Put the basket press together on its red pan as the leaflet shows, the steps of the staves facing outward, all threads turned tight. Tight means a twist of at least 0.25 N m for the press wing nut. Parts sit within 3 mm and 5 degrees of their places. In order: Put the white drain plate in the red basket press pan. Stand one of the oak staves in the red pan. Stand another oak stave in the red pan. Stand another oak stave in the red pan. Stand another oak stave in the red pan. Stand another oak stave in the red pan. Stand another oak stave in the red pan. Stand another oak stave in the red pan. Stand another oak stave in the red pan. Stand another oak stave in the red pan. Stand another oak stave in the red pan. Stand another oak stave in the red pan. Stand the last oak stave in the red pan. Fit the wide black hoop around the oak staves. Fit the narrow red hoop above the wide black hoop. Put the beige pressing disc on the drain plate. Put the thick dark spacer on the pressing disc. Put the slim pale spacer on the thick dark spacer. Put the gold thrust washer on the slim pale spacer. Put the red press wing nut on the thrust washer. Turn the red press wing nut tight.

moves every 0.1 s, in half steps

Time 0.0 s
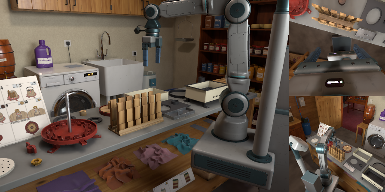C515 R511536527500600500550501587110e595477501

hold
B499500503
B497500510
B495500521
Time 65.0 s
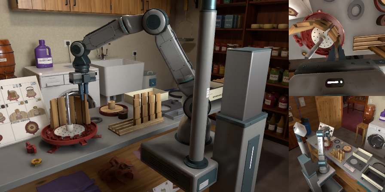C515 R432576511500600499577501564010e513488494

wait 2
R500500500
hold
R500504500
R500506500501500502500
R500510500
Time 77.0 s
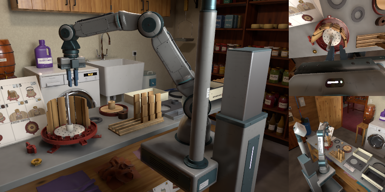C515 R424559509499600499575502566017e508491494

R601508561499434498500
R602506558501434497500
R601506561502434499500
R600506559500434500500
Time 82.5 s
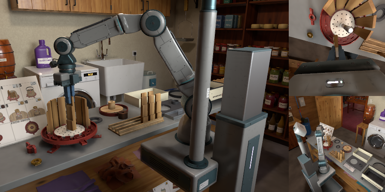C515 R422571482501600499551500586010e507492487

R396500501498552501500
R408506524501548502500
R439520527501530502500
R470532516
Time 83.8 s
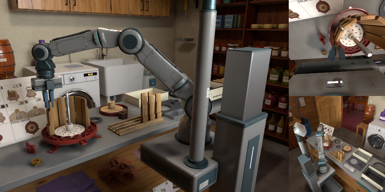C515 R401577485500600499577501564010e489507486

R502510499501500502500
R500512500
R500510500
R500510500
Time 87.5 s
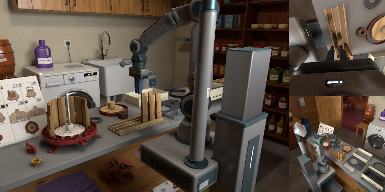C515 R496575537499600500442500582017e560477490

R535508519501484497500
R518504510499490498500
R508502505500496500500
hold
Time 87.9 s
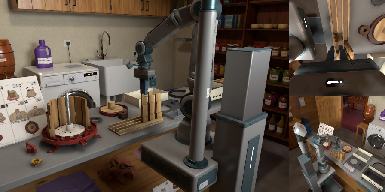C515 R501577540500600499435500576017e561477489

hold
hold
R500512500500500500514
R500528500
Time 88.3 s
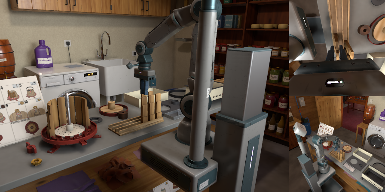C515 R502578540500600500436500576021e561477489

R500542500
R501550502
R501538502
R500518500
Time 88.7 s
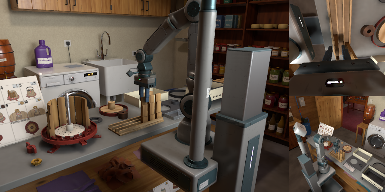C515 R502587540500600500436500577031e556477492

R502504499
R500502500
hold
R500500500
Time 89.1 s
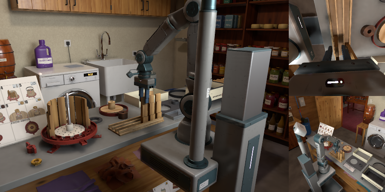C515 R502588540500600500436500577031e555477493

R502500499500500500470
hold
hold
hold
R500498500
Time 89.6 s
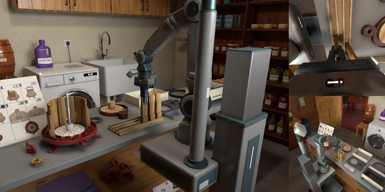C515 R502588540500600500436500577010e555477493

R500488500
R497476499
R490458494500502500500
R475446485500506500500
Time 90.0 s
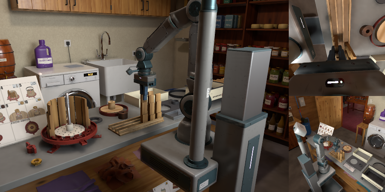C515 R501582539500600500436500577010e558477491

R446458464500516500500
R420476447500528500500
R407486441500532500500
R403486439500532500500
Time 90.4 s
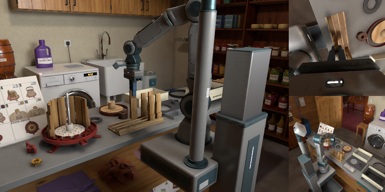C515 R485576529500600500451500587010e554477491

R403486439498532501500
R403486439498532501500
R405484438498532501500
R405486438500530500500
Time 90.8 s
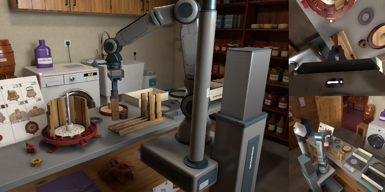C515 R464572515500600500473501596010e542478494

R404486440501530502500e432514496
R404486440499532503500
R405486438498532501500
R406486439500532500500
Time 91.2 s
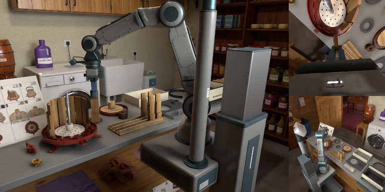C515 R446569503500600499494501600010e526482493

R405486438501530502500
R405486438499530503500
R404488440498534501500
R408494443500536500500
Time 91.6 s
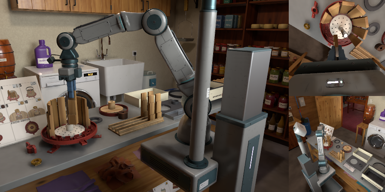C515 R423566488501600499521501598010e509490489

R425516451501526502500
R444538464499516503500
R468546482
R489540493
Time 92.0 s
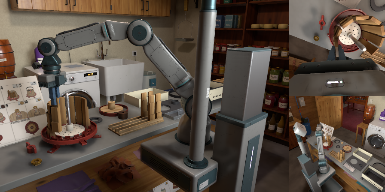C515 R410571480500600499535501594010e496499486

R499522498
R502508499500500500500
hold
hold
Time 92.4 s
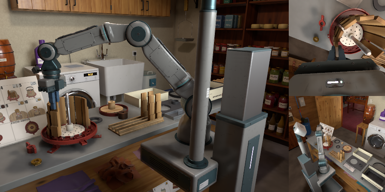C515 R410576479500600499535501594010e496500486

hold
R501502502
R501504502
R503506501
R502508499
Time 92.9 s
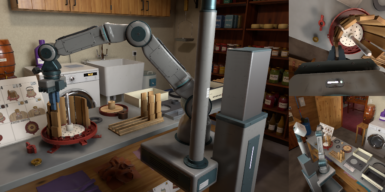C515 R410577479500600499535501594010e496500486

R502508499
R502508499
R500508500
R500510500
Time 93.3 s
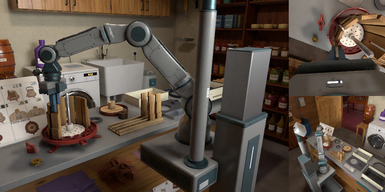C515 R410579479500600499535501594010e496500486

R501510502
R501508502
R501508502
R500508500
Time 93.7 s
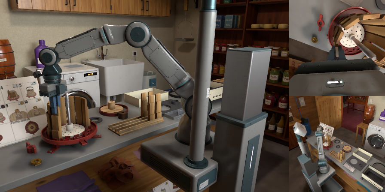C515 R410581479500600499535501594010e495500486

R500504500
hold
hold
R501502502501500502510
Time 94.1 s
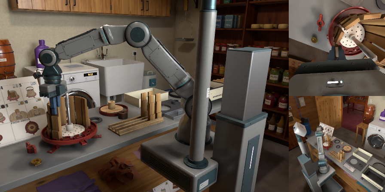C515 R410581479500600499535501594014e495500486

R501502502501500502507
hold
R500500500
R500494500
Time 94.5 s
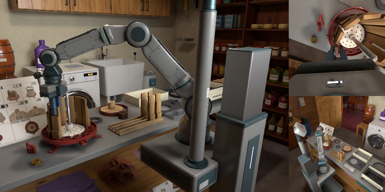C515 R410582480499600499535501594017e495500486

R500482500
R502462499
R503438501
R513420511
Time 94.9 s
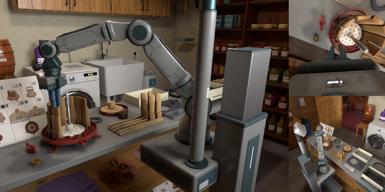C515 R410571480499600499535501594017e497499486

R533412529
R555430549499490498500
R574464566499470498500
R585492573500462500500
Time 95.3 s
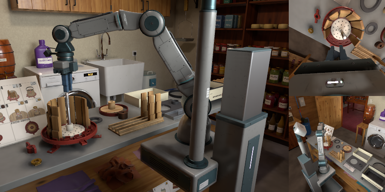C515 R423560491499600499521501598017e509490490

R590506574500466500500
R589510575502470499500
R587512576502470499500
R590512577499470498500
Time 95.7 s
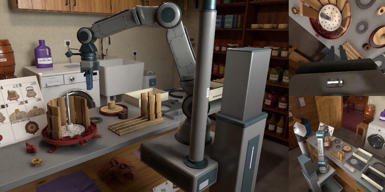C515 R443562508499600499497501600017e526482495

R590512577499472498500
R589512575502472499500
R589512575502470499500
R589512575502470499500
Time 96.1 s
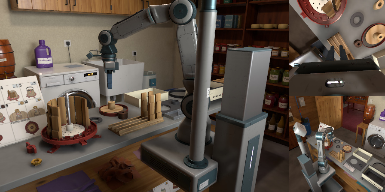C515 R462565525499600500475500597017e540479495

R587512576500472500500
R589512575499472498500
R589512575501470497500
R589512575502470499500
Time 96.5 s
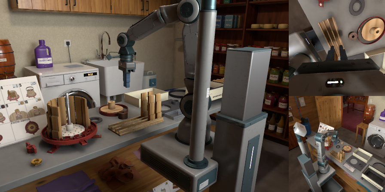C515 R482568542499600499454500589017e549477495

R590512577502470499500
R585514573502472499500
R574520566500474500500
R556526548500480500500
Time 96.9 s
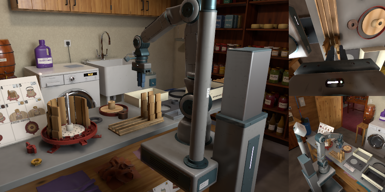C515 R499571557499600499438500578017e552477496

R530536527
R511530510502498499500
R504516502
R500504500
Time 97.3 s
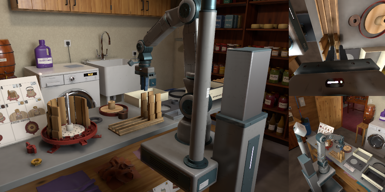C515 R502576559499600500436500577017e550478498

hold
hold
R500500500
hold
R500506500500500500514
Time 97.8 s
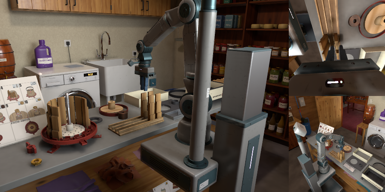C515 R501577559499600500436500577017e550478498

R500518500
R500534500
R500548500
R500546500
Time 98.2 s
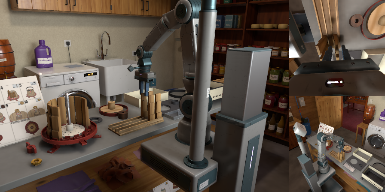C515 R501585559499600500436500577031e547478500

R499528498
R500510500
R500502500
hold
R500500500
hold
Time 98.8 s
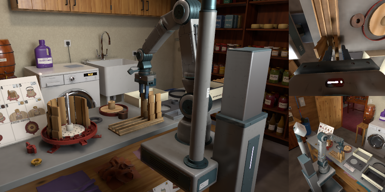C515 R501587559499600500436500577031e546478502

R500500500500500500470
hold
hold
hold
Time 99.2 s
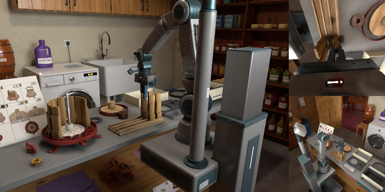C515 R501587559499600500436500577010e546478502

R500494500
R500482500
R499462498
R494440494
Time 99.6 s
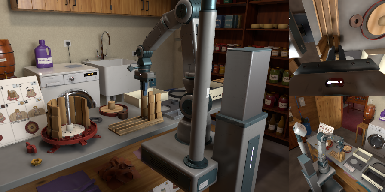C515 R501583559499600500436500577010e548478500

R477434477500504500500
R450446451500510500500
R429468431499514498500
R419486422499514498500
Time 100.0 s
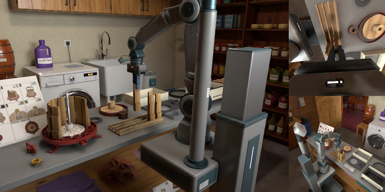C515 R491572549500600500441500581010e551477495

R417496419498514501500
R414498418499516503500
R417498419500516500500
R417500419500516500500
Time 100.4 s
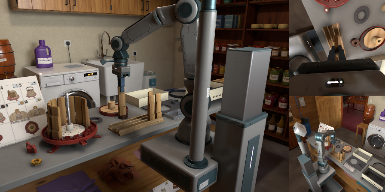C515 R473571531500600500450500587010e546478495

R417500419498516501500
R417498419498516501500e450510495
R415498420498514501500
R416498417501514502500
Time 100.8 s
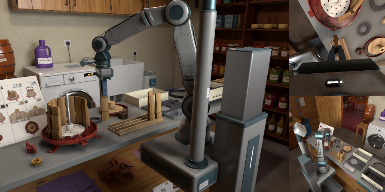C515 R453571511500600500462500593010e535480494

R417498419500516500500
R417498419498516501500
R415500420498516501500
R417498419501516502500
